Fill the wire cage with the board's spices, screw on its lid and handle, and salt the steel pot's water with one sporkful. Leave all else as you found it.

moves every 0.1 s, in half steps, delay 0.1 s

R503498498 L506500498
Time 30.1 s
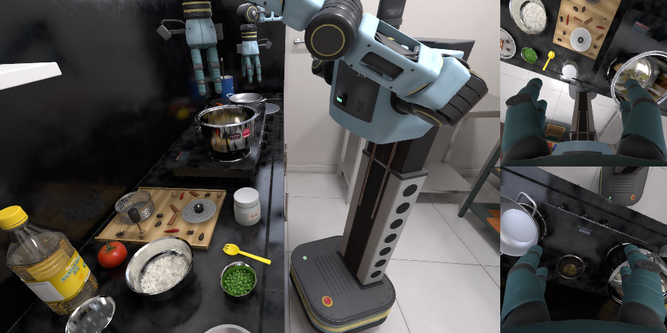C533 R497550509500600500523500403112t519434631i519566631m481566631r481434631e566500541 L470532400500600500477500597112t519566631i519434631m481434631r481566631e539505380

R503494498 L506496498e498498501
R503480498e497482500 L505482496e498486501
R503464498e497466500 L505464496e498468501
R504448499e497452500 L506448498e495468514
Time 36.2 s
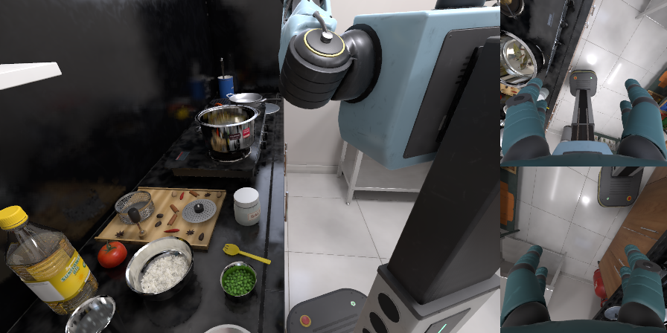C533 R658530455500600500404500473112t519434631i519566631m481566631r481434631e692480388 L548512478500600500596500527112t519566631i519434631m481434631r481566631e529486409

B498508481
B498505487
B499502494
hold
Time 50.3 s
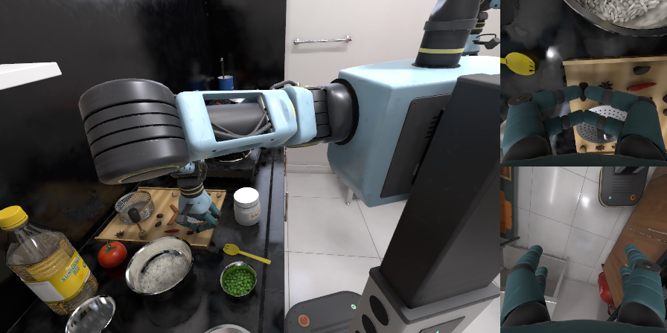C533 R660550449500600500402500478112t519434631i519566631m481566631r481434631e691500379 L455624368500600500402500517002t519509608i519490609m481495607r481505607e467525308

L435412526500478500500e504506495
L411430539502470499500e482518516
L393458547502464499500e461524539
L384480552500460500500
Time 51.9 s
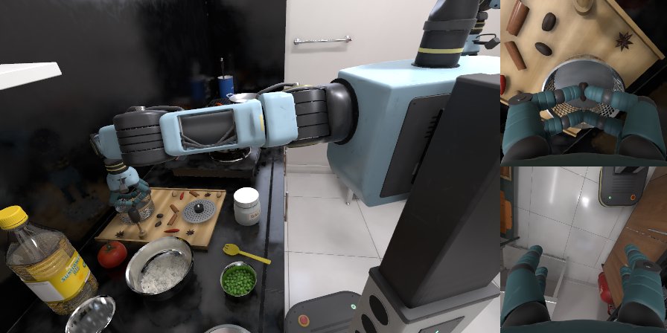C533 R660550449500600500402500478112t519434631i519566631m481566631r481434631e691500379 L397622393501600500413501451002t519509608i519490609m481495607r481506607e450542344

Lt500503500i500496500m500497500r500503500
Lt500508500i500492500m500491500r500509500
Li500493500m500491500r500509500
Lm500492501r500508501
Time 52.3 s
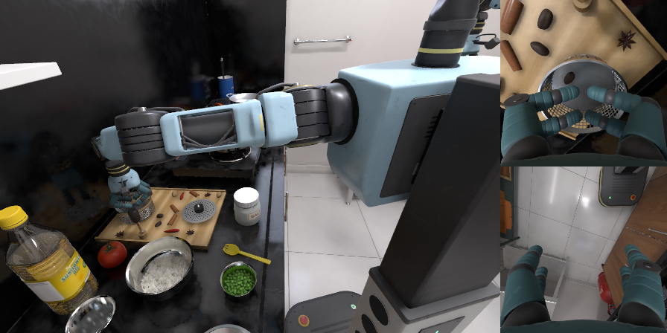C533 R660550449500600500402500478112t519434631i519566631m481566631r481434631e691500379 L397624393500600500413500451011t519514608i519486609m481489608r481511608e450543344

Lt500502501
hold
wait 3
L503496498
hold
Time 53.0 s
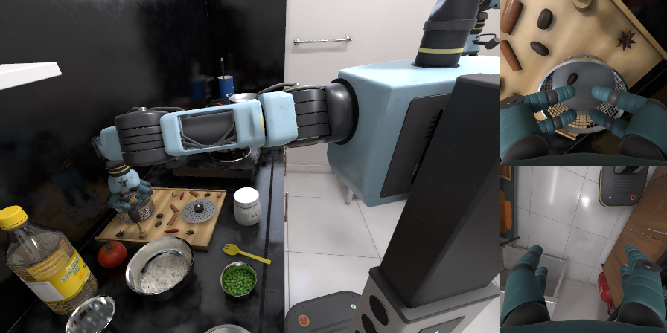C533 R660550449500600500402500478112t519434631i519566631m481566631r481434631e691500379 L397624393500600500413500451018t519517609i519483609m481483609r481517609e450543344

hold
hold
L509480498500496500500t500506499i500494500m500494500r500506500
L519464498500488500500t500507499m500493500r500507500
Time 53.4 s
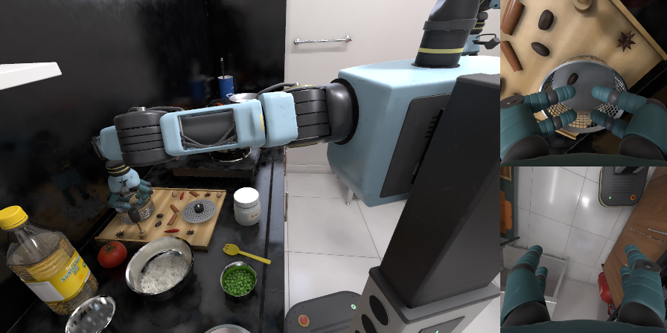C533 R660550449500600500402500478112t519434631i519566631m481566631r481434631e691500379 L397623393500600500413500451018t519517609i519483609m481483609r481517609e450542344

L547464503500470500500t500505500
L575474507500452500500r500503500
L598488511502438499500
L606502511502432499500
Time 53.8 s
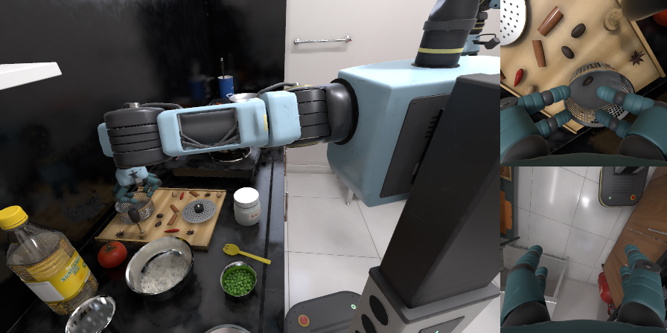C533 R660550449500600500402500478112t519434631i519566631m481566631r481434631e691500379 L406618394499600500425499434030t519523609i519477609m481477609r481523609e451539338

L596526508500440497500
L578548507500452497500
L548556504500470497500
L524548502500484497500
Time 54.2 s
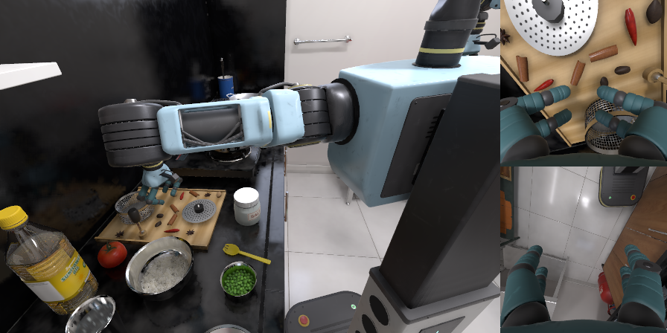C533 R660550449500600500402500478112t519434631i519566631m481566631r481434631e691500379 L422623396499600500453500412030t519523609i519477609m481476609r481523609e452536333

L509530498
hold
hold
hold
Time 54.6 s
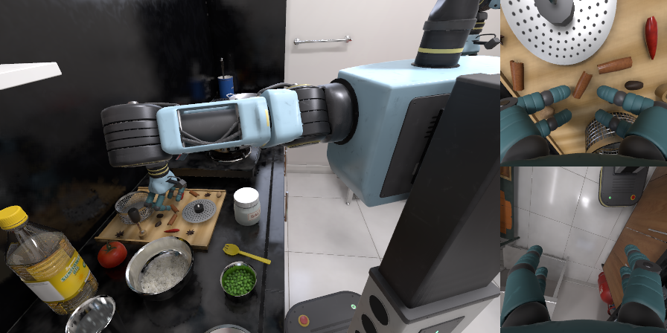C533 R660550449500600500402500478112t519434631i519566631m481566631r481434631e691500379 L424628396500600500457500410030t519523609i519477609m481476609r481523609e452537335

hold
L500510500
L500522503
L500528503
L500528500
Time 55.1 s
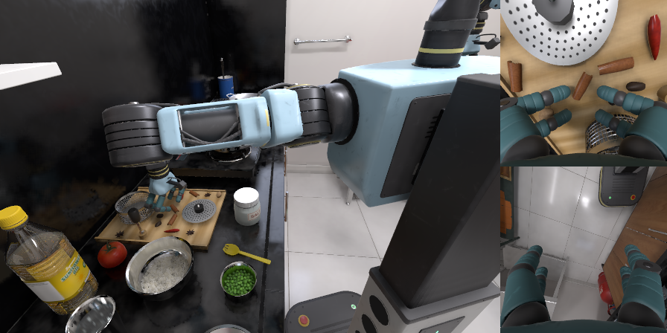C533 R660550449500600500402500478112t519434631i519566631m481566631r481434631e691500379 L424630397500600500457500410030t519523609i519477609m481476609r481523609e452538336

L500518497
hold
hold
Lt500495500i500505500m500505500r500495500
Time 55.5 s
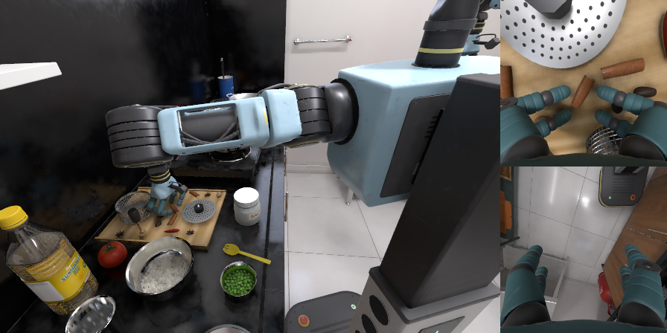C533 R660550449500600500402500478112t519434631i519566631m481566631r481434631e691500379 L424634397500600500457500410030t519523609i519477609m481476609r481523609e451539337

hold
Lt500495500
Lt500495500i500505500m500505500r500495500
Lt500495500i500505500m500505500
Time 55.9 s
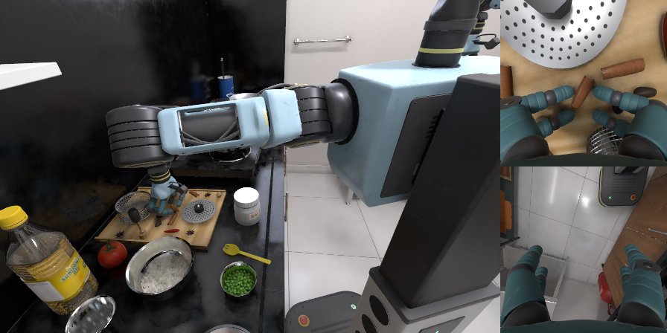C533 R660550449500600500402500478112t519434631i519566631m481566631r481434631e691500379 L424634397500600500457500410021t519518609i519481609m481481609r481519609e451539337

Lt500495500r500496500
Lt500495500i500505500m500505500r500496500
Lt500495500i500505500m500504500r500496500
Lt500500501i500500501m500505500r500496500
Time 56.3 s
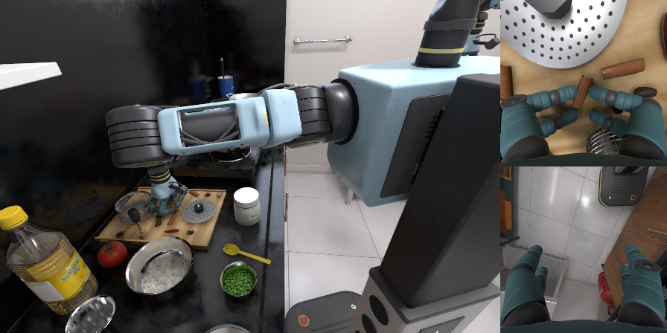C533 R660550449500600500402500478112t519434631i519566631m481566631r481434631e691500379 L424634397500600500457500410010t519512609i519486609m481486609r481515608e451539337

Li500499500m500505500r500496500
Lt500502500r500496501
Lm500505501r500496501
Lm500505501r500495501
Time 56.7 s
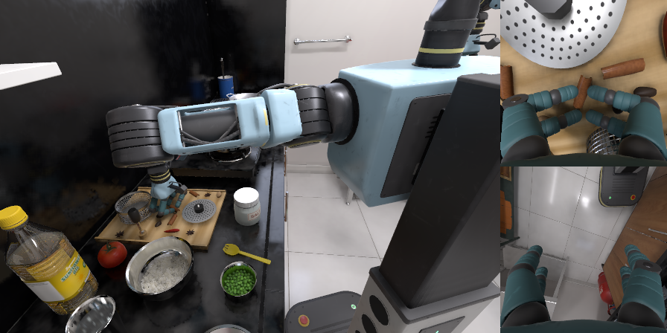C533 R660550449500600500402500478112t519434631i519566631m481566631r481434631e691500379 L424634397500600500457500410010t519512609i519486609m481491609r481510609e451539337

Lr500495500
Lt500498499i500503498m500501498r500498498
Lt500495498i500506497m500503496r500496496
Lt500494497i500508496m500506495r500494495
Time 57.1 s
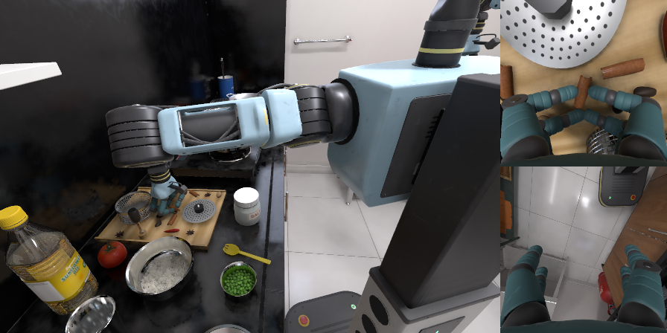C533 R660550449500600500402500478112t519434631i519566631m481566631r481434631e691500379 L424634397500600500457500410010t519513609i519486609m481494610r481507610e451539337

L502492499
L502484499
L502478499i500506497
L502480499
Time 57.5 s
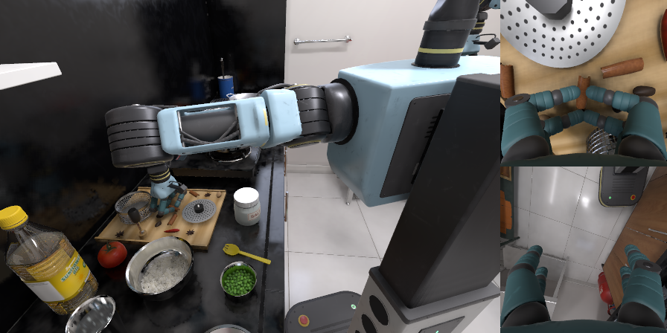C533 R660550449500600500402500478112t519434631i519566631m481566631r481434631e691500379 L424633397500600500457500410005t519510608i519488608m481495608r481506608e451539337

L500486497
hold
hold
hold
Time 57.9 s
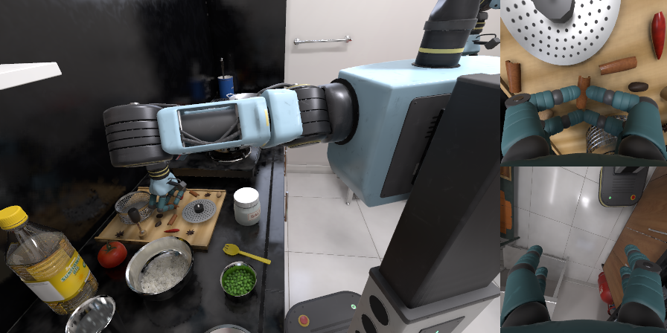C533 R660550449500600500402500478112t519434631i519566631m481566631r481434631e691500379 L424630397500600500457500410005t519510608i519489608m481495608r481506608e451538336

L502478499
L499456498e504496482
L484436499
L463430497500504500500
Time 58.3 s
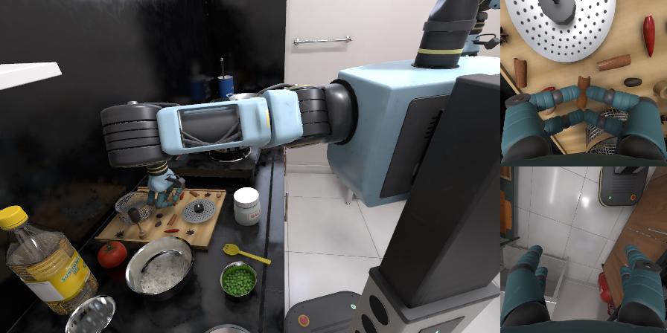C533 R660550449500600500402500478112t519434631i519566631m481566631r481434631e691500379 L423625397500600501457501410005t519510608i519489608m481495608r481506608e452537334

L432448499500506500500
L407476499498508501500
L398496501498508501500
L404504502498508501500
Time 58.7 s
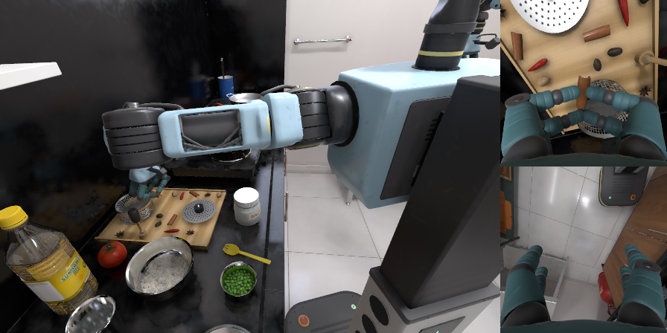C533 R660550449500600500402500478112t519434631i519566631m481566631r481434631e690501379 L410617397500600500454500411005t519510608i519489608m481495608r481506608e452538335

L434518499
L466528498t500497498i500505497m500504497r500496497e500514533
L489524498t500499499i500502499m500501499r500499499e499504516
Lt500501500i500499500m500499500r500501500e500500507
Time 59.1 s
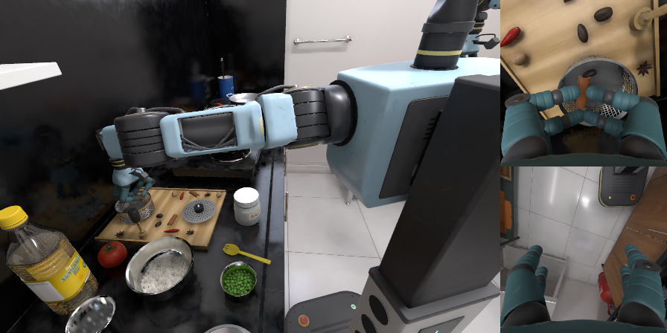C533 R660550449500600500402500478112t519434631i519566631m481566631r481434631e690501379 L399621397501600500451500413005t519510608i519489608m481495608r481506608e450543344

Lt500503500i500497500m500497500r500503500
L502500499501500502500t500505500i500495500m500495500r500505500
Lt500511500i500489500m500487500r500512500
Lt500508500i500492500
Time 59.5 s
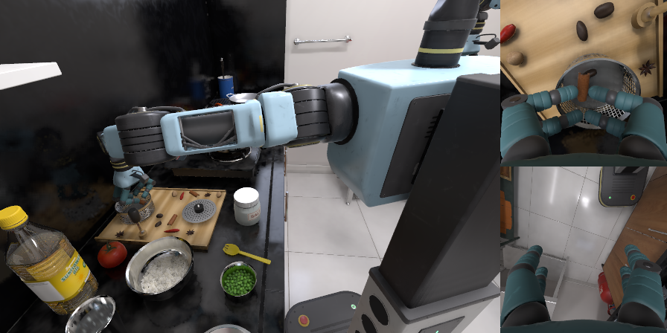C533 R660550449500600500402500478112t519434631i519566631m481566631r481434631e691500379 L399622397500600500451500413013t519514609i519485609m481491609r481510608e450543345

Lt500504500i500496500r500509500
hold
hold
hold
hold
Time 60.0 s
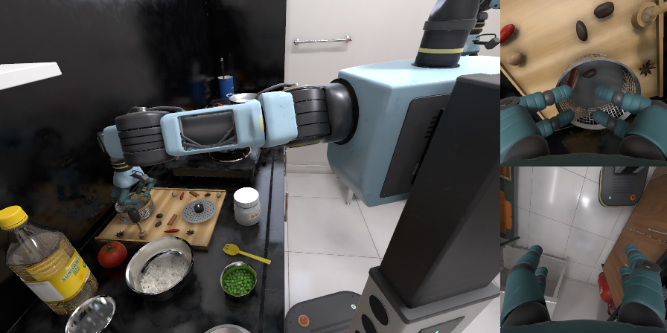C533 R660550449500600500402500478112t519434631i519566631m481566631r481434631e691500379 L399622397500600500451500413025t519520609i519479609m481480609r481520609e450543345

L513482500500510500500i500501500m500501500r500499500
L528468504500522500500t500498499i500504498m500504498r500496498
L560468513500546500500t500499500i500501500m500501500r500499500
L588482521500568500500t500498500i500503499m500503499r500497499
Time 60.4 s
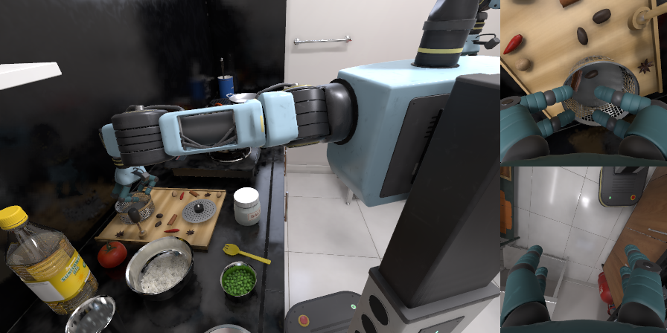C533 R660550449500600500402500478112t519434631i519566631m481566631r481434631e691500379 L402619398500600500444500417022t519519608i519481608m481482608r481519608e450542343

L609494526500584500500t500500501i500500501m500500501r500500501
L616504528499590498500t500498499i500503499m500503499r500497499
L606524525499582498500t500499500i500500501m500500501r500500501
L590546520500568497500t500498499i500503499m500503499r500497499
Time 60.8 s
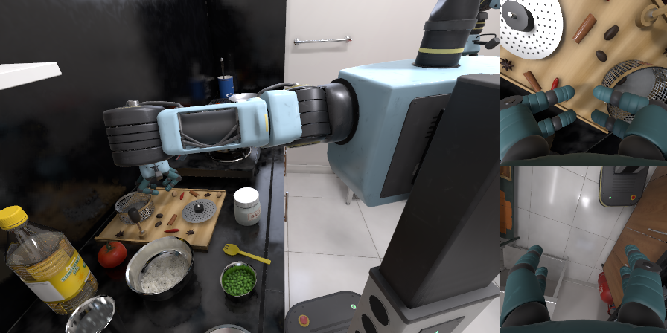C533 R660550449500600500402500478112t519434631i519566631m481566631r481434631e691500379 L421618403499600500410499456019t519518608i519482608m481483608r481517608e451538337

L560556513500546497500t500500501i500501500m500501500r500499500
L531552504500524497500t500498500i500504499m500504499r500496499
L510532500t500500501i500500501m500499501r500501501
L503514498
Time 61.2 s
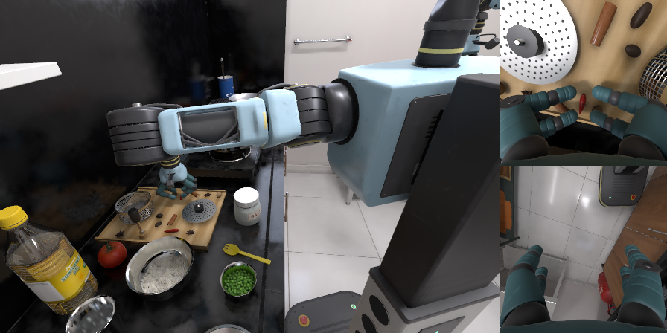C533 R660550449500600500402500478112t519434631i519566631m481566631r481434631e691500379 L431627405500600500402500482016t519517608i519485608m481486608r481515608e451539339

hold
hold
L502498499
L502500499
L500510497
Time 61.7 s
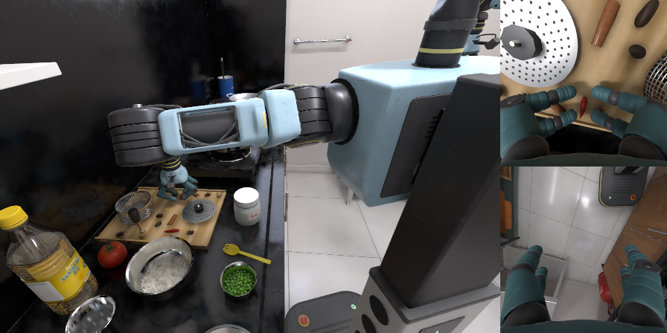C533 R660550449500600500402500478112t519434631i519566631m481566631r481434631e691500379 L431628405500600500402500482017t519517609i519484609m481484609r481517609e451540339

L500520497
L500524497
L500524497
hold
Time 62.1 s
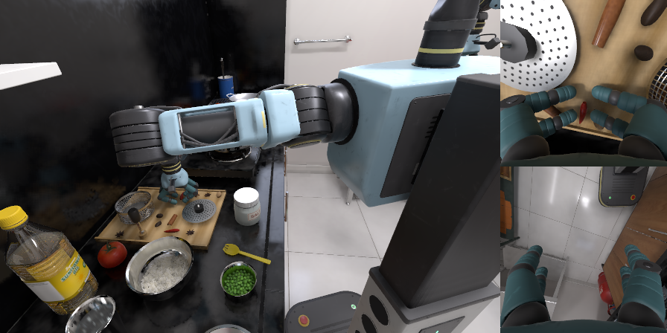C533 R660550449500600500402500478112t519434631i519566631m481566631r481434631e691500379 L431632405500600500402500482017t519517609i519484609m481484609r481517609e451541340

L502506499
L502500499
hold
Lt500495500i500505500m500505500r500495500
hold
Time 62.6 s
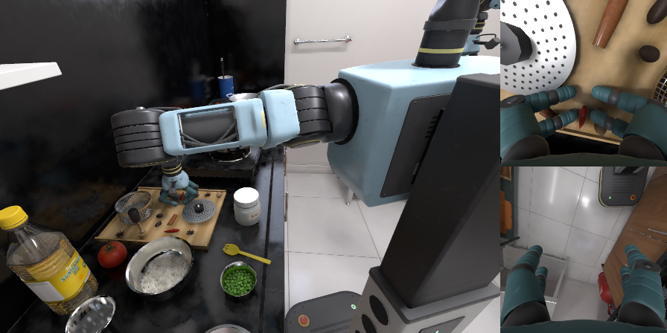C533 R660550449500600500402500478112t519434631i519566631m481566631r481434631e691500379 L431634405500600500402500482017t519517609i519484609m481484609r481517609e451541341

Lt500495500
Lt500495500i500505500m500505500r500495500
Lt500495500i500505500m500505500r500495500
Lt500495500m500502500r500498500
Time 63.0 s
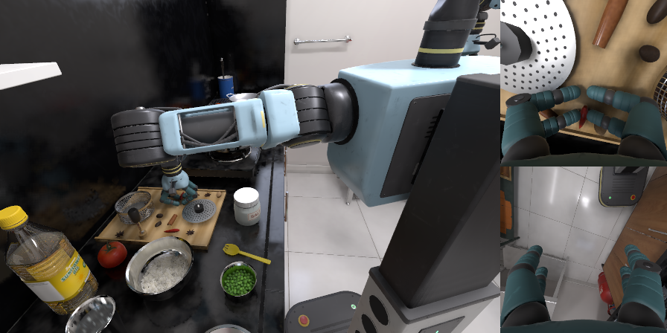C533 R660550449500600500402500478112t519434631i519566631m481566631r481434631e691500379 L431634405500600500402500482004t519510609i519490609m481489609r481511609e451541341

Lt500495500i500505500m500499500r500501500
Lt500500499i500500499m500501499r500499499
Lt500499498i500503497m500505497r500495497
Lt500500499i500501499m500503499r500497499
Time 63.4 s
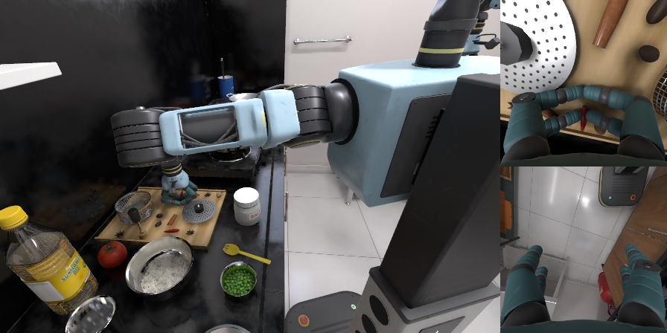C533 R660550449500600500402500478112t519434631i519566631m481566631r481434631e691500379 L431633405500600500402500482000t519507609i519493609m481490609r481511609e451541341

L500498497t500499499i500502498m500504498r500496498
L500496497t500500499i500501500m500501500r500499500
Lt500500499
L500494500
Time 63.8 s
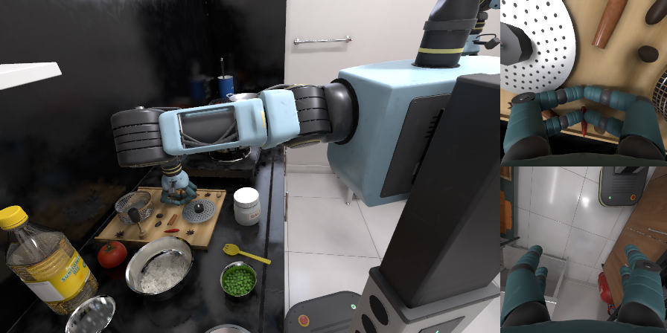C533 R660550449500600500402500478112t519434631i519566631m481566631r481434631e691500379 L431633405500600500402500482000t519507608i519493608m481492608r481509608e451541341

L500494500t500499500
L502486499t500497498i500504497m500504497r500496497
L502478499t500496498i500506496m500506496r500494496
L502480499t500499500i500502499m500502499r500498499
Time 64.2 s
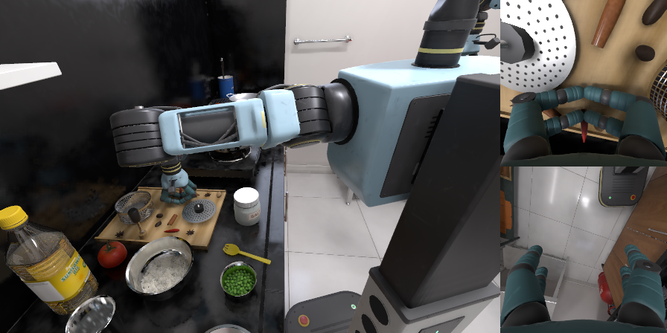C533 R660550449500600500402500478112t519434631i519566631m481566631r481434631e691500379 L431632405500600500402500482000t519507608i519494608m481493608r481508608e451541341

Li500500501m500501500r500499500
Li500500501m500500501
Li500500499m500501500
Li500502499
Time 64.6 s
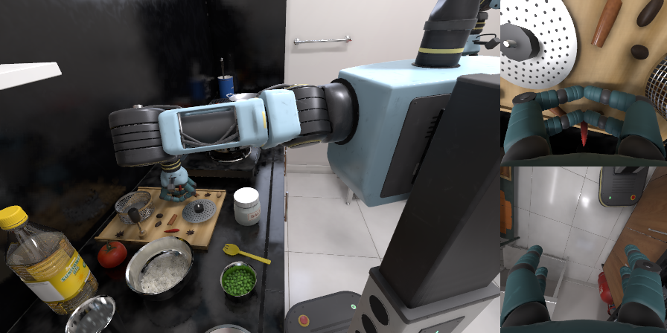C533 R660550449500600500402500478112t519434631i519566631m481566631r481434631e691500379 L431630405500600500402500482000t519507608i519493609m481493608r481507608e451540340

Li500502499
hold
L500496497
L499478498
L492458496500502500500
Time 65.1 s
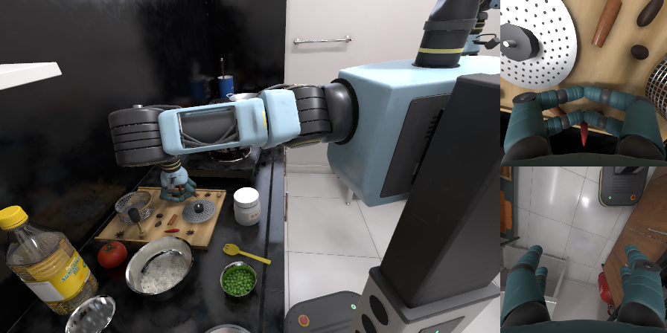C533 R660550449500600500402500478112t519434631i519566631m481566631r481434631e691500379 L431630405500600500402500482000t519507608i519494609m481494608r481507608e451540340

L473442488500508500500
L450436477500514500500
L423452467500518500500
L407472462500522500500
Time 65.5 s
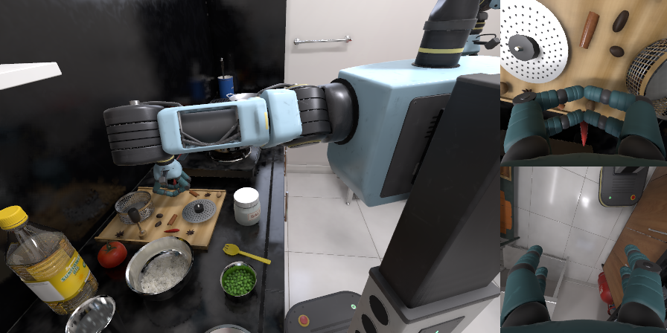C533 R660550449500600500402500478112t519434631i519566631m481566631r481434631e691500379 L426621403500600500401500486000t519507608i519494609m481494608r481507608e451537337

L397490459500524500500
L396498458500526503500
L400504460500526503500
L410508463500522503500
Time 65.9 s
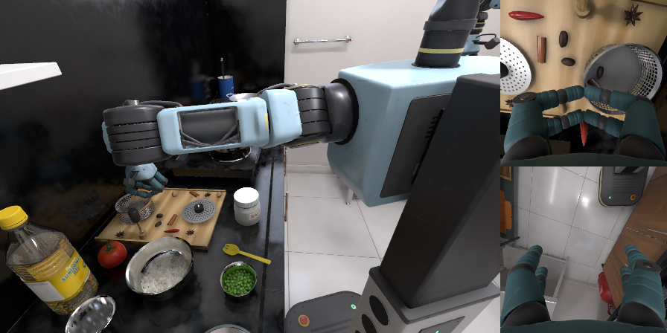C533 R660550449500600500402500478112t519434631i519566631m481566631r481434631e691500379 L408617396501600500400501501000t519507608i519494609m481494608r481507608e451538338

L437520472500516503500
L465530484
L487524492500504503500t500501500i500499499m500498500r500501500
Lt500506501i500494501m500494501r500506501
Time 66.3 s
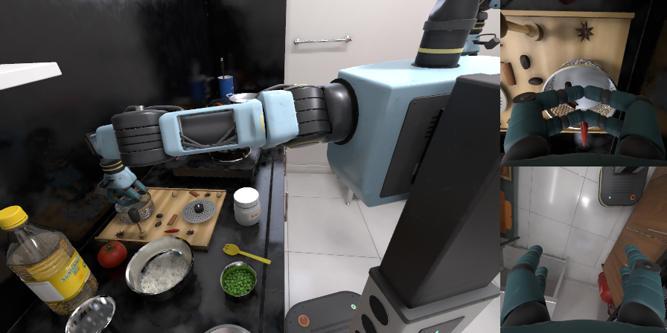C533 R660550449500600500402500478112t519434631i519566631m481566631r481434631e691500379 L395621391501600500401501512000t519507608i519494609m481494608r481507608e450542343

L500502497t500509500i500491500m500491501r500509501
Lt500508500i500492501m500492501
hold
hold
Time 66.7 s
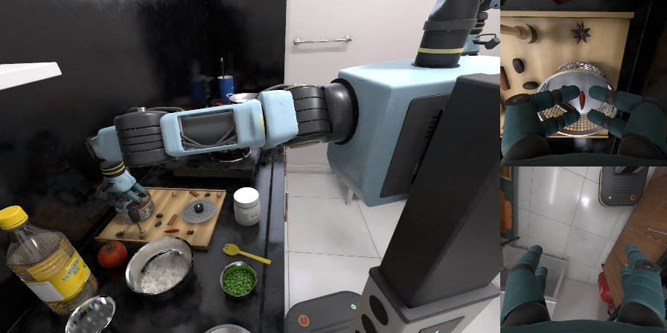C533 R660550449500600500402500478112t519434631i519566631m481566631r481434631e691500379 L395622391500600500401500512012t519515609i519487609m481486609r481514609e450543344

hold
Li500499500
hold
hold
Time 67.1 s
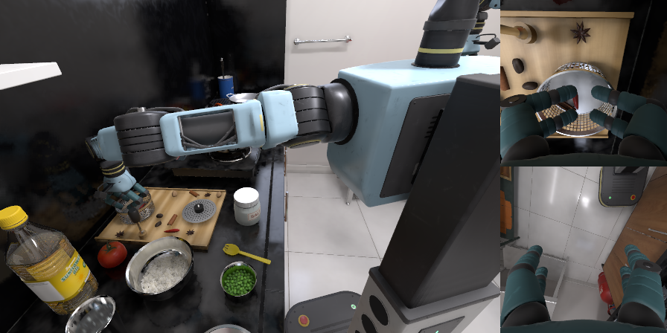C533 R660550449500600500402500478112t519434631i519566631m481566631r481434631e691500379 L394623391500600500401500512016t519516609i519484609m481484609r481516609e450543344

L502476499
L509456498503502500500t500505500i500495500m500495500r500505500
L538452494509506498500
L573464488515510496500
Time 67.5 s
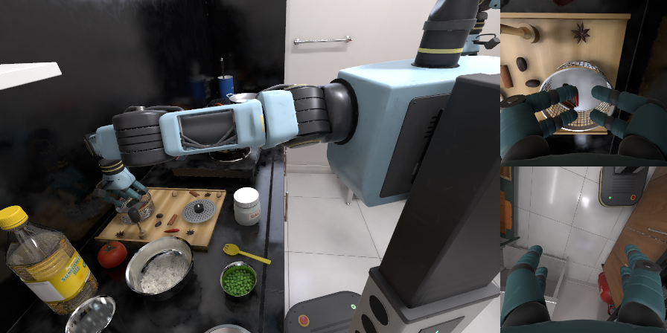C533 R660550449500600500402500478112t519434631i519566631m481566631r481434631e691500379 L395619391499600500401499513018t519517609i519483609m481483609r481517609e450541342

L602478483521514494500e523448410
L617490483522514493500
L623498481524516492500
L620506483524516492500
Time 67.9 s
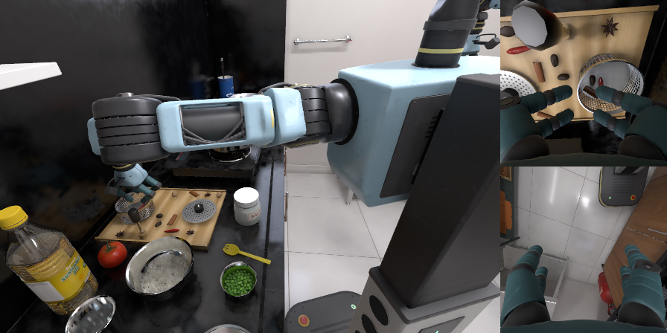C533 R660550449500600500402500478112t519434631i519566631m481566631r481434631e691500379 L410614389501599511402499520026t519521609i519479609m481479609r481521609e454532327

L596532485521514492500
L570558490514510492500
L540566493508506494500
L518558497
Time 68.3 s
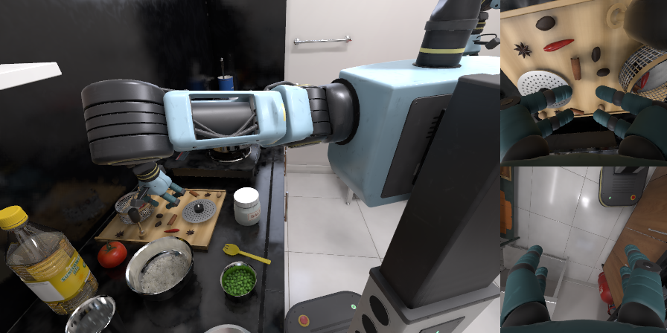C533 R660550449500600500402500478112t519434631i519566631m481566631r481434631e691500379 L428619387506597523404499528026t519521609i519479609m481479609r481521609e459527318

L504534499
L502514499
hold
hold
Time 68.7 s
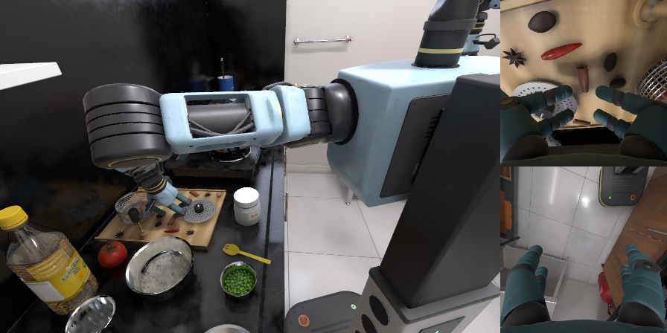C533 R660550449500600500402500478112t519434631i519566631m481566631r481434631e691500379 L430627387508597525404500530026t519521609i519479609m481479609r481521609e458528320

hold
L500510497
L500522497
L500530497
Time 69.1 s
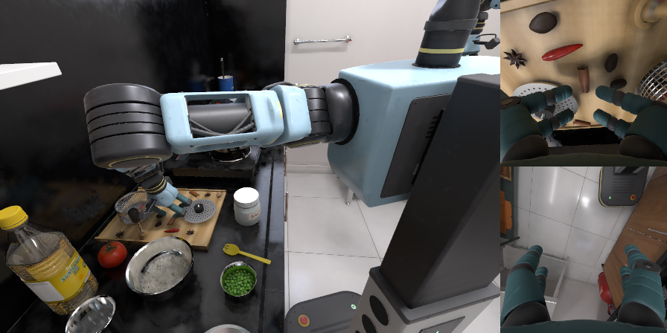C533 R660550449500600500402500478112t519434631i519566631m481566631r481434631e691500379 L431627387508597525404500530026t519521609i519479609m481479609r481521609e458529320

L500528497e495516506
L500518497
hold
L502502499
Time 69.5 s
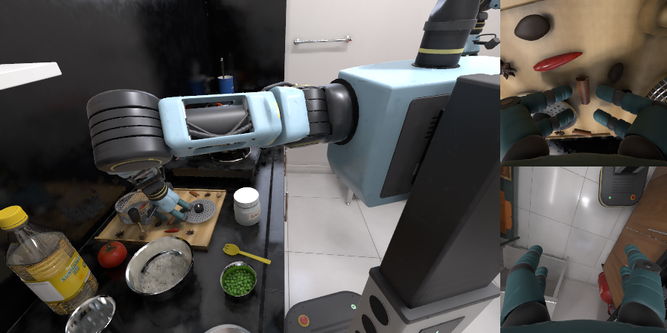C533 R660550449500600500402500478112t519434631i519566631m481566631r481434631e691500379 L430632386508597525404500530026t519521609i519479609m481479609r481521609e457531322

hold
Lt500495500i500505500m500505500r500495500
hold
Lm500505500r500495500
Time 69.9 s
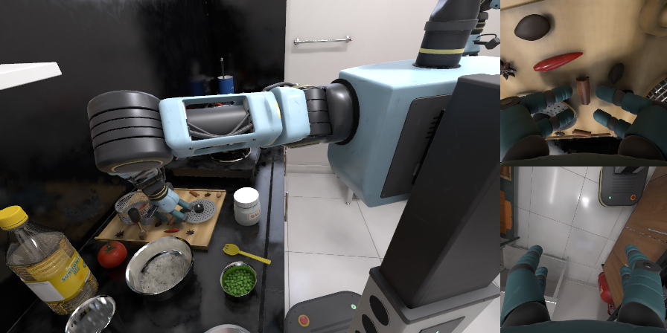C533 R660550449500600500402500478112t519434631i519566631m481566631r481434631e691500379 L431632386508597525404500529024t519521609i519480609m481480609r481520609e457531322

Lt500496501i500504501m500505500r500495500
Lt500496501i500504501m500505500r500495500
Lt500496501i500504501m500505500r500495500
Lt500495500i500505500m500505500r500495500
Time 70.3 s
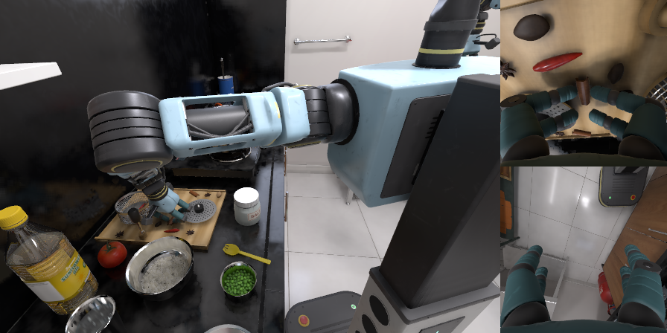C533 R660550449500600500402500478112t519434631i519566631m481566631r481434631e691500379 L430632386507597525404500529013t519514609i519486609m481486609r481514609e457531322

Lt500495500i500505500m500505500r500495500
Lt500501500i500499500m500505500r500495500
Lt500501500i500499500m500505500r500495500
Lt500499499i500501499m500501499r500500499
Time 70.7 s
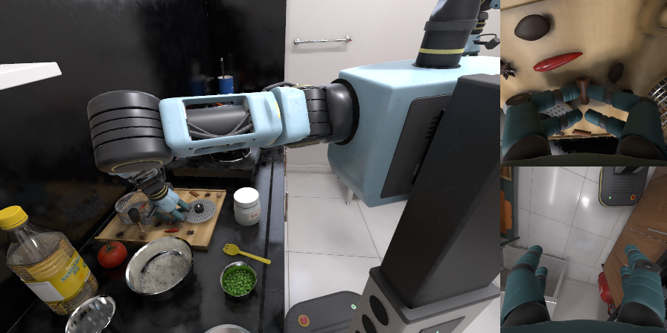C533 R660550449500600500402500478112t519434631i519566631m481566631r481434631e691500379 L430632386507597525404500529006t519511609i519488609m481492609r481509609e457531322

Lt500497499i500504499m500502498r500498498
Lt500495498i500507497m500504496r500496496
Li500508496m500505496r500494496
L502500499i500507496m500505496
